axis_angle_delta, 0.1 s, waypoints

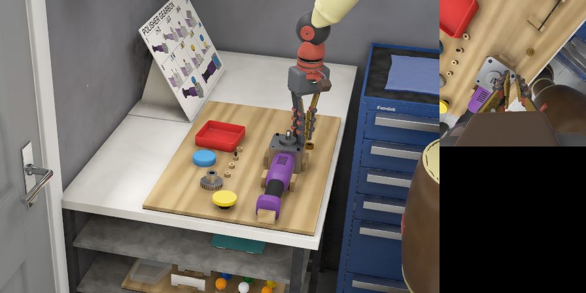R 467 -112 95, 0 0 -100, -82 -57 0, 13. Base. Camera 385 1549 943, 15 -87 -48, -98 -19 2

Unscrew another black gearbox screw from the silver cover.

position: -0.1 0.1 0.0; rotation: 0.30 0.21 0.93 0.1; gripper: 0.0
base: 0.0 0.0 0.0
